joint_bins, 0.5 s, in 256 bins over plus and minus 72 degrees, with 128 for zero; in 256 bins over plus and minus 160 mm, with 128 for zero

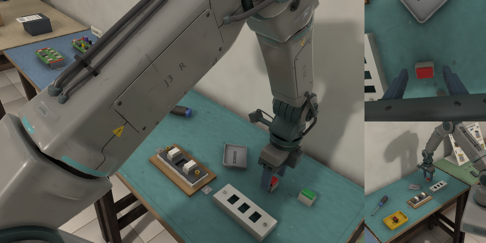R joints 31 52 2 96 -4 32 90, 530 -271 37, 0 -1 -100, 90 -45 1, 61. Torso joints 601. Base. Camera -13 -214 589, 75 26 -61, 34 -94 2

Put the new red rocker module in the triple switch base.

128 130 128 128 128 126 128 141 128 128 128 128
